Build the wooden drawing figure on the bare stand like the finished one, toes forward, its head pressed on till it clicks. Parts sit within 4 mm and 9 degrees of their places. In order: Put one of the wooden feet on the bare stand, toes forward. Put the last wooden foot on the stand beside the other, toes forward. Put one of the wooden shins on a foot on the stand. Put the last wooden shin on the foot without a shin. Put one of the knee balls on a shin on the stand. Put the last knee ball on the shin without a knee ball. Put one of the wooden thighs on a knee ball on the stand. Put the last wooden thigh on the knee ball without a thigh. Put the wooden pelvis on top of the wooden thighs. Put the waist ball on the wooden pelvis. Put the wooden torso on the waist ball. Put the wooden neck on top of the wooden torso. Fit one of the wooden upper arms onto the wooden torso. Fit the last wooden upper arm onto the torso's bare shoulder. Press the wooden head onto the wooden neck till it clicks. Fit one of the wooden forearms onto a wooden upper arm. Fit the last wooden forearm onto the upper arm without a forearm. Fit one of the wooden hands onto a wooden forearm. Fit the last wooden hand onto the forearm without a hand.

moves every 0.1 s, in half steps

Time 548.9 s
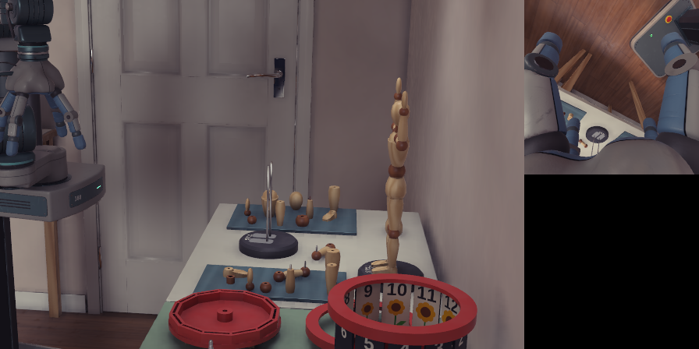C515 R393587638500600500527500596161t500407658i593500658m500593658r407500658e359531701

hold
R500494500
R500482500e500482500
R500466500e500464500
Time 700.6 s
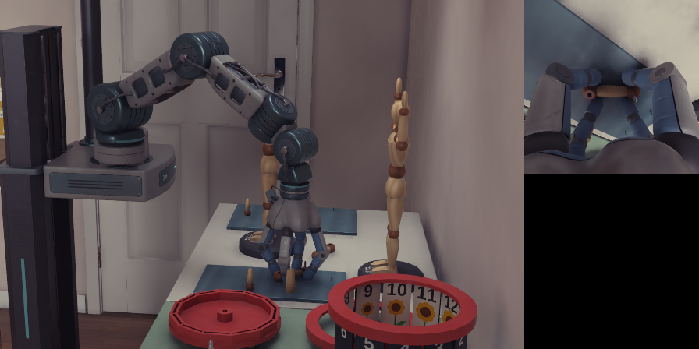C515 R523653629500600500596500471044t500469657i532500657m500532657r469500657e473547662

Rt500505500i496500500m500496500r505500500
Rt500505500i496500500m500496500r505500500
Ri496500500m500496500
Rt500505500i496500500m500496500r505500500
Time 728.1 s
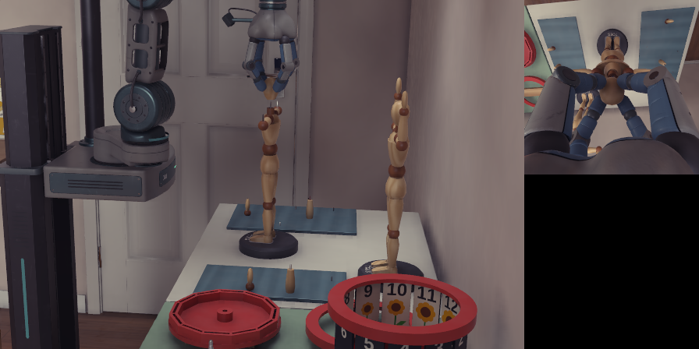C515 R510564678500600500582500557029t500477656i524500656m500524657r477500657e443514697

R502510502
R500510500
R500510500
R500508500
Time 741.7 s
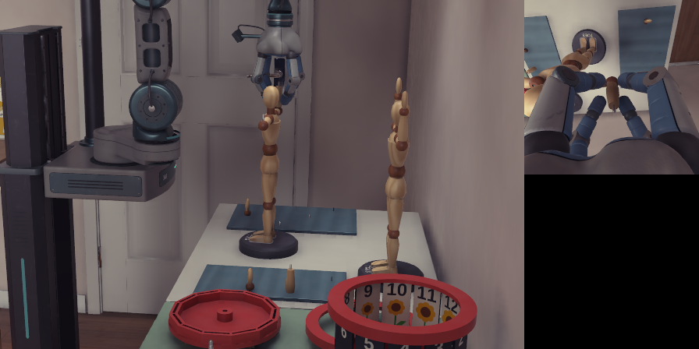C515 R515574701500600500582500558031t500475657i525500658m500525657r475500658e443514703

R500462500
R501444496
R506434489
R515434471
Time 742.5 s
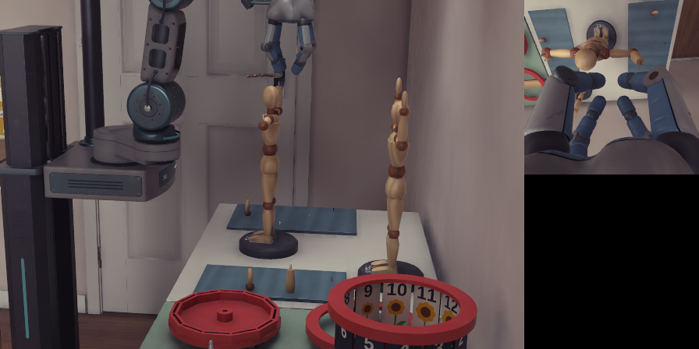C515 R521555686500600500582500558031t500475657i525500658m500525657r475500658e455515700

R522530393
R516548396
R513560400
R508568405
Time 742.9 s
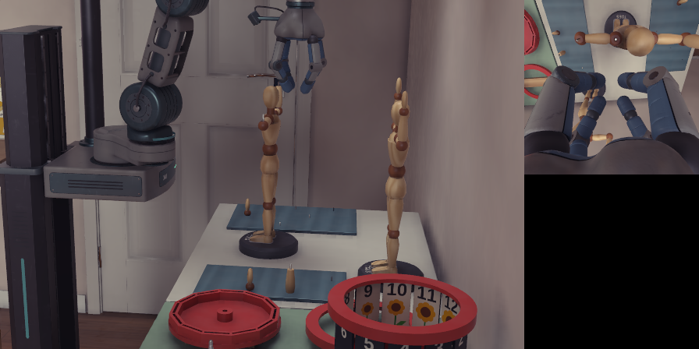C515 R525563664499600501582500558031t500475657i525500658m500525657r475500658e461518692

R504572408
R501578413
R500584417
R498586419
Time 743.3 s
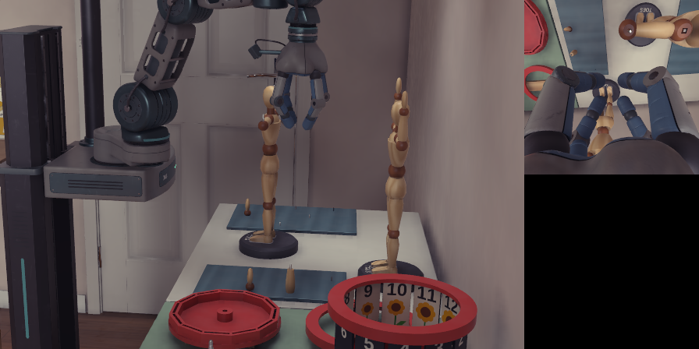C515 R525579646499600501582500558031t500475657i525500658m500525657r475500658e464521683

R496588421
R495590426
R492594430
R491596435498500498500
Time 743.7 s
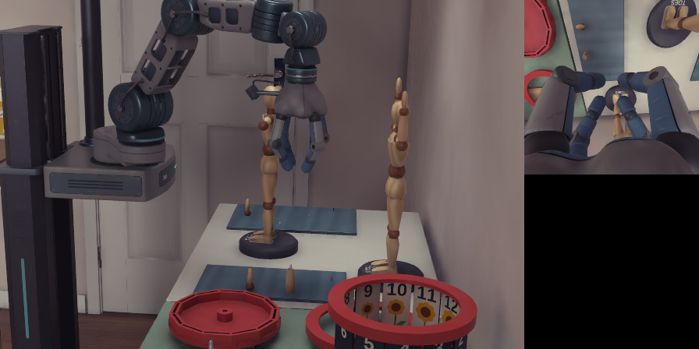C515 R524598630499600500582500558031t500475657i525500658m500525657r475500658e467527673

R491598437496500499500
R492600441494500499500
R491602447494500499500
R490604453491500497500
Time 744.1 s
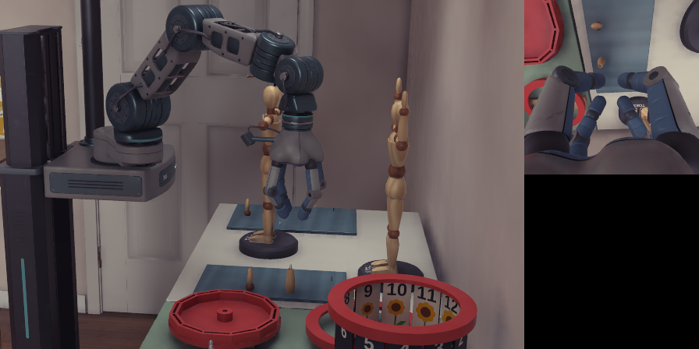C515 R523619618500600498582502558031t500475657i525500658m500525657r475500658e471534665

R491600461491500497500
R494580477
R496554489
R497526496
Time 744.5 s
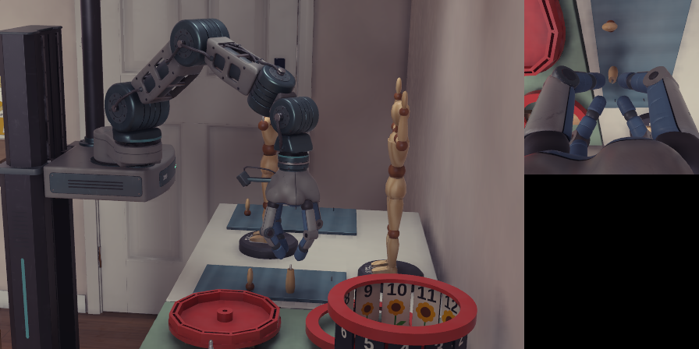C515 R521635612500600495582503558031t500475657i525500658m500525657r475500658e473541661

R500508500498500500500
hold
hold
R500512500
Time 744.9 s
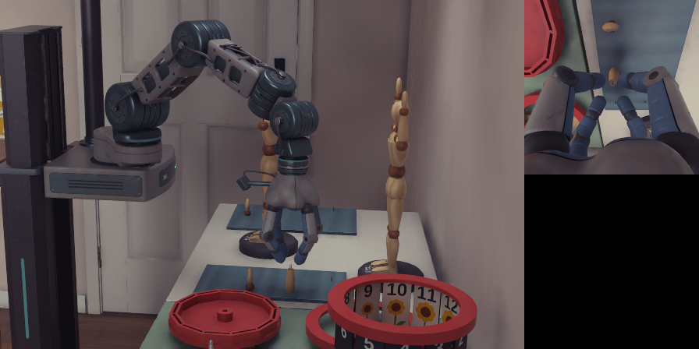C515 R521637612500600494582503558031t500475657i525500658m500525657r475500658e474541661

R500528500
R500550502
R500562502e506530487
R500554500
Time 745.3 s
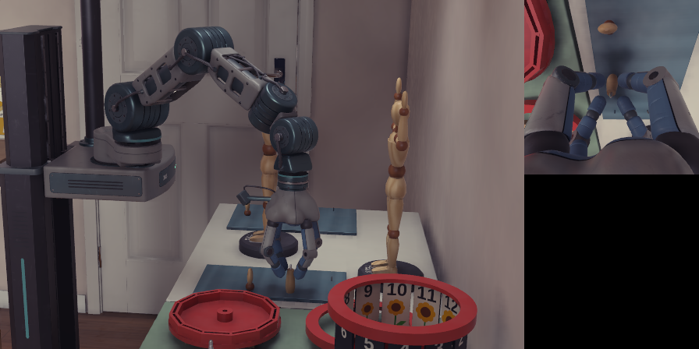C515 R521646612500600494582504558031t500475657i525500658m500525657r475500658e475545659

R498536498
R500518500
R500508502
hold
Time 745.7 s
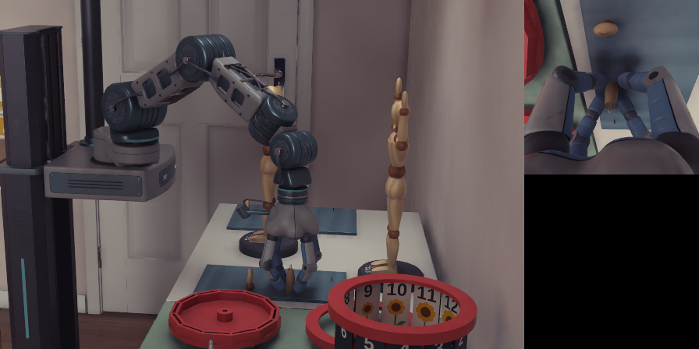C515 R521651612500600494582503558031t500475657i525500658m500525657r475500658e476548658

hold
hold
Rt500504501i494500500m500496501r506500500
Rm500496501
Rt500505500m500495500r506500500
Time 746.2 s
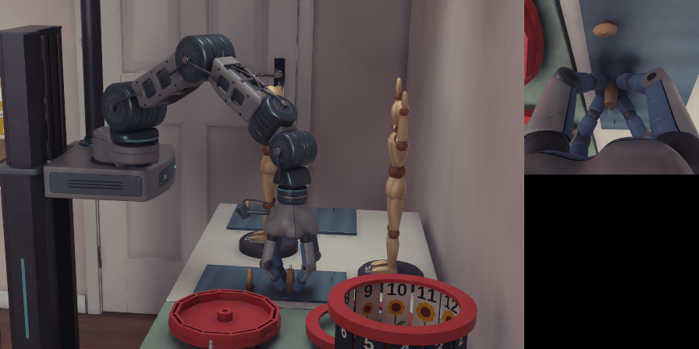C515 R521651612500600494582503558027t500477658i522500658m500523658r478500658e476548658

Rt500506500i494500500m500494500r506500500
Rt500506500i494500500m500494500r506500500
Rt500505500i494500500m500494500r506500500
Rt500501499i499500499m500497499r501500499
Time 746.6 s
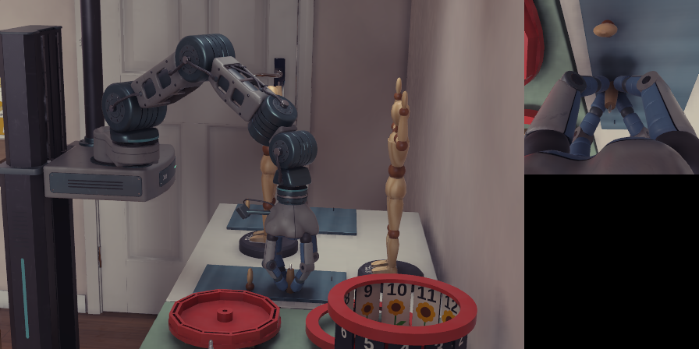C515 R521651612500600494582503558016t500483658i517500659m500518659r483500659e476548658

Rt500504498i494500497m500494497r507500497
Rt500507496i489500494m500490494r511500494
Rt500509495i485500492m500487493r515500492
Ri486500493
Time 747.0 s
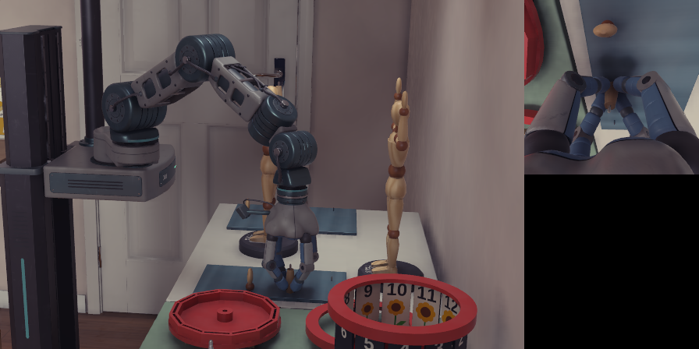C515 R521651612500600494582503558014t500484657i516500658m500517657r484500658e476548658

Rt500508496
Rr513500493
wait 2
R500484500
R500464500
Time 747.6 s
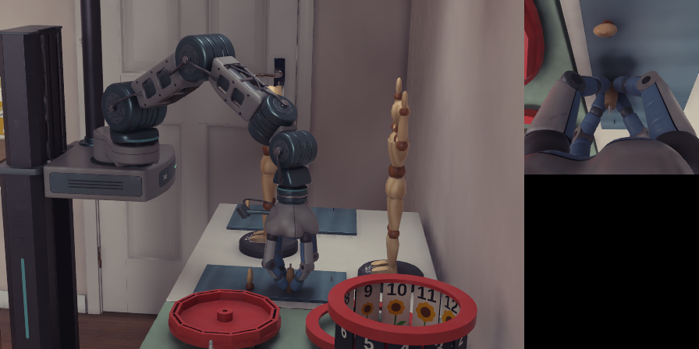C515 R521650612500600494582503558014t500484657i516500658m500517657r484500658e476547658

R498436502502500500500
R495412505506500501500
R492398510508500501500
R489396516508500501500
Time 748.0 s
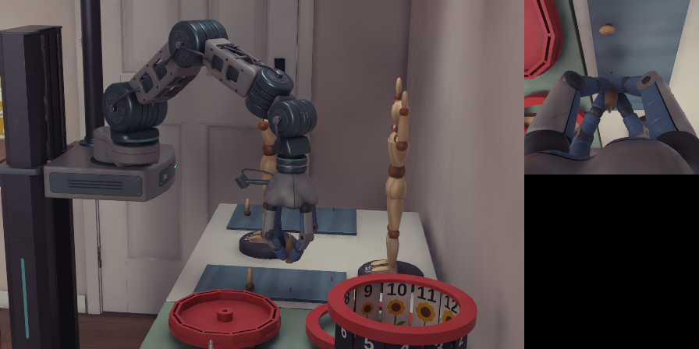C515 R520633613500600497582502558014t500484657i516500658m500517657r484500658e472540661

R486396523506500501500
R482396525
R481398530
R480400536
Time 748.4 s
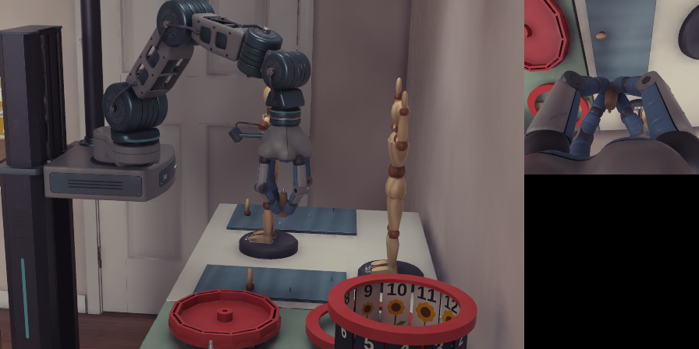C515 R517611618500600499582500558014t500484657i516500658m500517657r484500658e465530667

R481400540
R479402542
R480404546
R478408550e465476533
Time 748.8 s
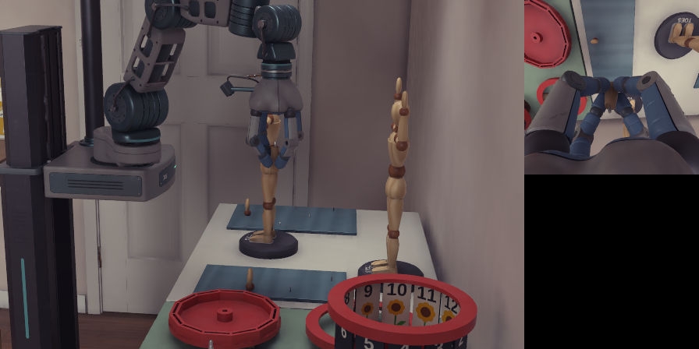C515 R512590627500600499582500558014t500484657i516500658m500517657r484500658e458522675

R477410557
R478414561t500507497e465482531
R482422572e462484527
R483434576e464486529
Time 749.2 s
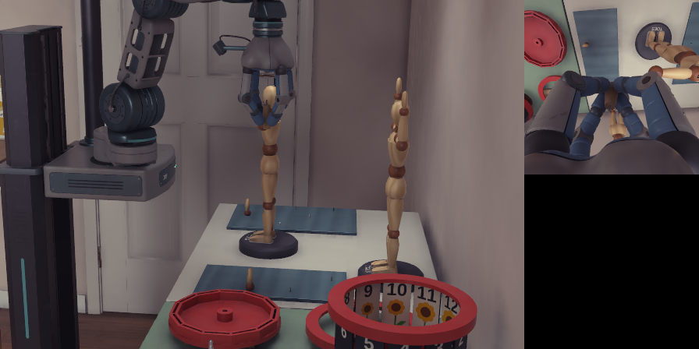C515 R508572641501600499582500558014t500484657i516500658m500516657r484500658e449518682

R488456573e473488531
R498484567
R503506550
R501516528
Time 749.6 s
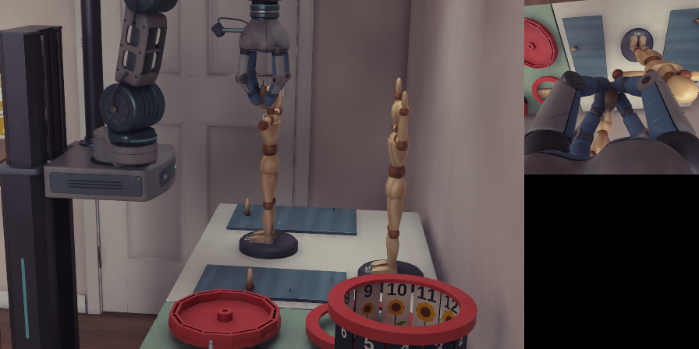C515 R506567654500600499582500558014t500484657i516500658m500516657r484500658e444515688

R502514512
hold
R500502500
hold
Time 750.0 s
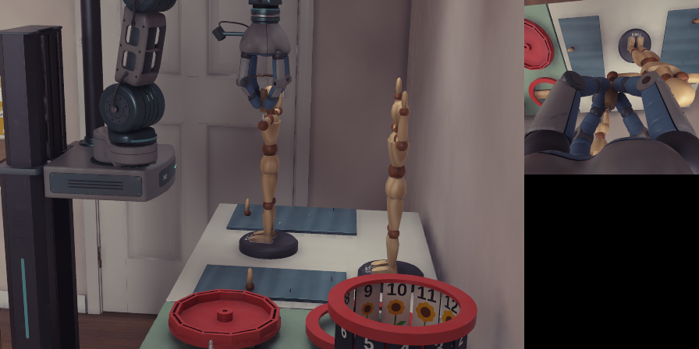C515 R507569656500600500582500558014t500484657i516500658m500516657r484500658e444515689

hold
hold
R500504500
R500508500
R500510500
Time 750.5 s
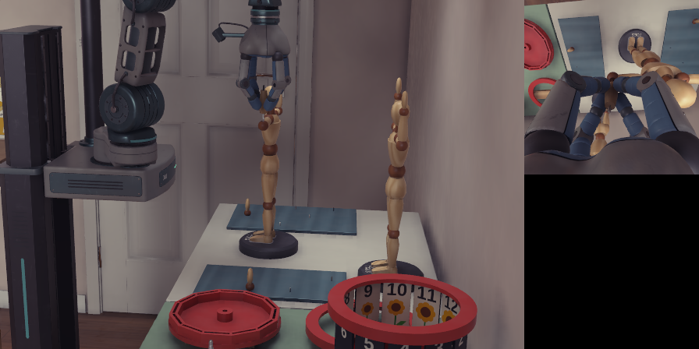C515 R507570656500600500582500558014t500484657i516500658m500516657r484500658e443515689

R500510500
R500512502e501498508
R500512502500500500500
R501510504
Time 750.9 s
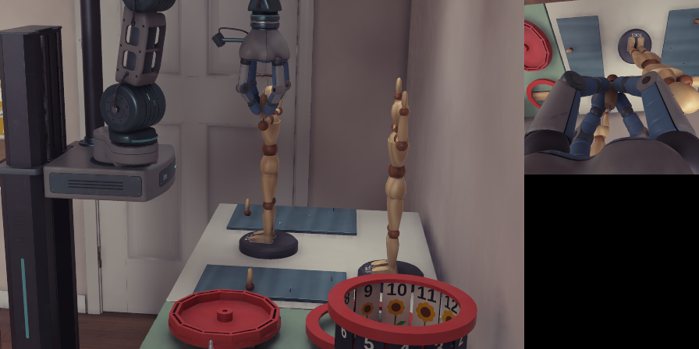C515 R507572656500600500582500558014t500484657i516500658m500516657r484500658e443515689

R500510502
R498508502i486499493r514499493
R500504502
hold
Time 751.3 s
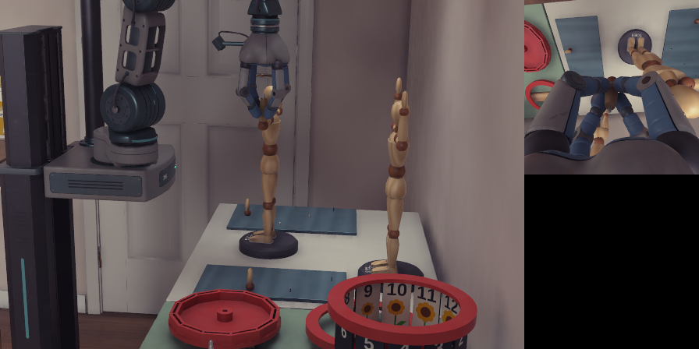C515 R507574656500600500582500558014t500484657i516500658m500516657r484500658e443515690

R500500500
hold
hold
Rt500504499i491499496m500493497r508499496
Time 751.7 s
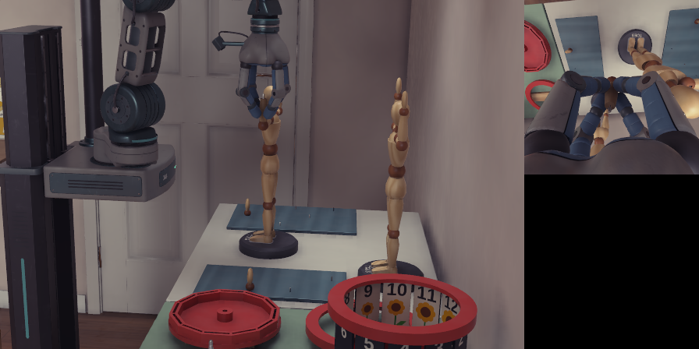C515 R507574656500600500582500558014t500484657i516500658m500516657r484500658e443515690

Rt500501499i499500499m500499499r501500499
Rt500498500i502500500m500502500r498500500
Rt500496500i504500500m500504500r496500500
Rt500492500i508500500m500507500r492500500
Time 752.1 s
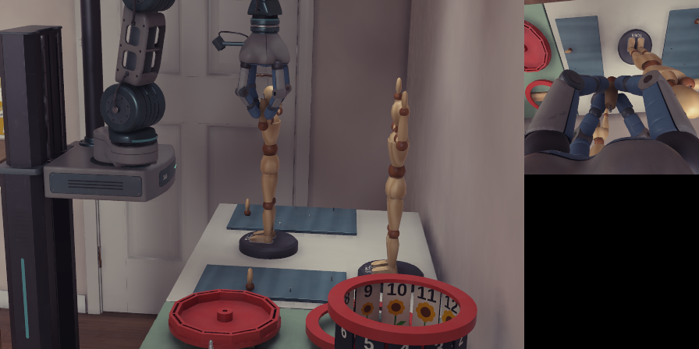C515 R507574656500600500582500558020t500481657i519500658m500519657r481500658e443515690

Rt500492500m500507500r492500500
Rt500495500m500505500r495500500
hold
hold
hold
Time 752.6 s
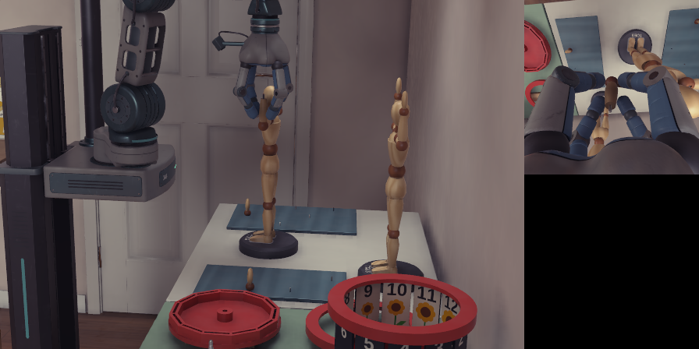C515 R507574656500600500582500558032t500475657i526500658m500525658r475500658e443515690

R500484500
R500464500
R498442502e512498510
R495428507
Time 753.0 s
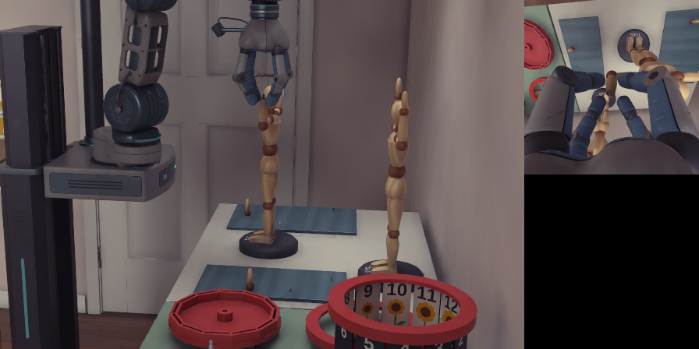C515 R506565656500600500582500558032t500474657i526500658m500525658r475500658e444515691

R485436519
R471454531
R458480550
R452504571
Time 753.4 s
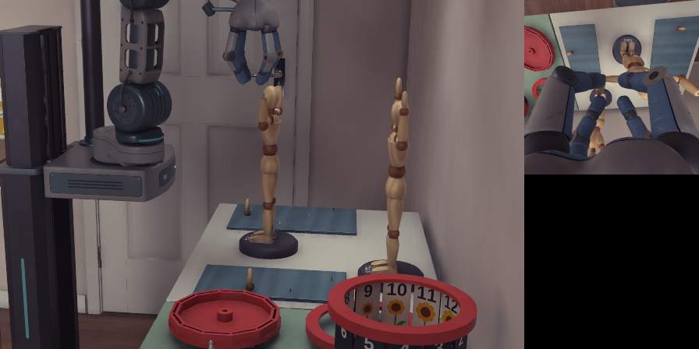C515 R500557665500600500582500558032t500475657i526500658m500525658r475500658e440514695

R454526583
R459542588
R469558589502498502500
R474566586
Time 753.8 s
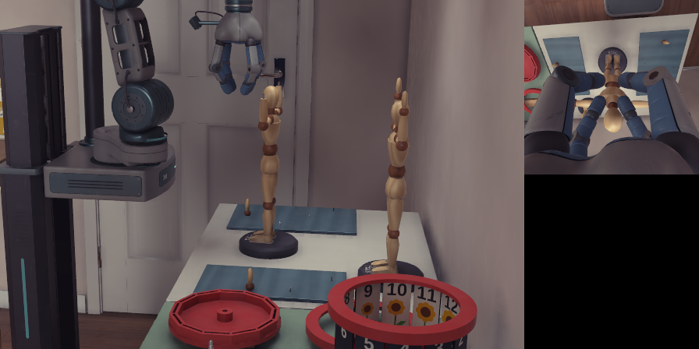C515 R492567683500600500581500558032t500475657i526500658m500525658r475500658e425515702

R482570584500498500500e454514490
R488572581500498500500e468510477
R491574579500496502500e483508483
R498576580
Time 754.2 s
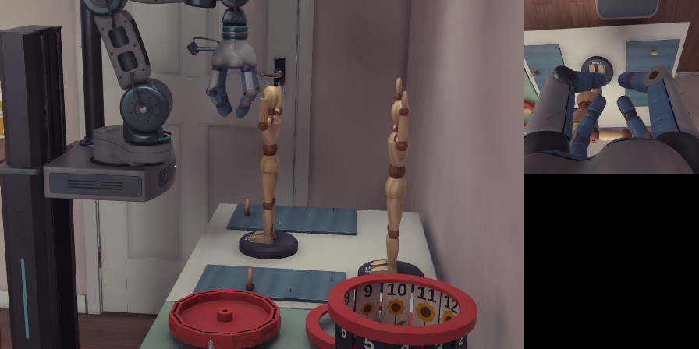C515 R489583700500600499580501560032t500475657i526500658m500525658r475500658e418517699

R504580579502498500500
R507582574502498500500
R508584572502498500500
R512586571502498500500e554486497
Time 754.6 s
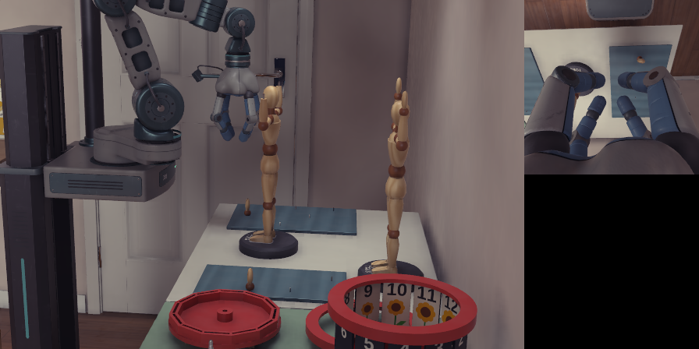C515 R491601716500600499579501561032t500475657i526500658m500525658r475500658e423518698

R514588567504498499500e569478500
R515590562e579478511
R516594558508498497500e583486524
R518596556508498497500e585496534
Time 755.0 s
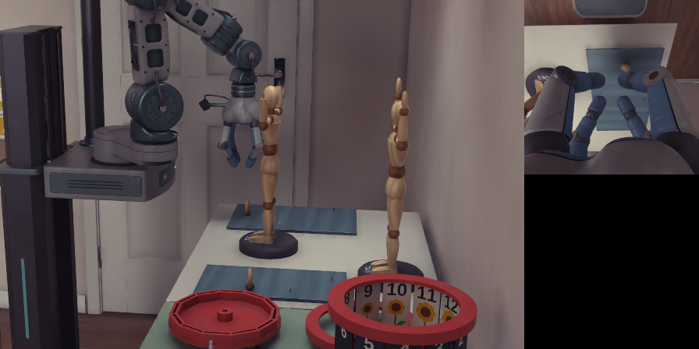C515 R494621729500600501578499563032t500475657i526500658m500525658r475500658e439514700

R516596546510498496500e584506540
R514592536e576518539
R510572523508500497500e554522529
R506550511e536516518
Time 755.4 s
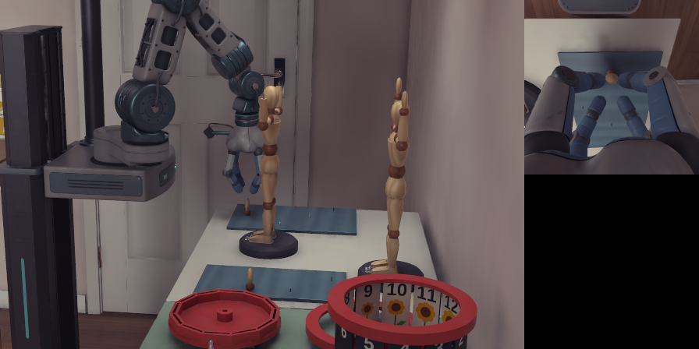C515 R497638735502600505577495563032t500475657i526500658m500525658r475500658e455517708

R503524504e517508507
Re504504501
R500500500
hold
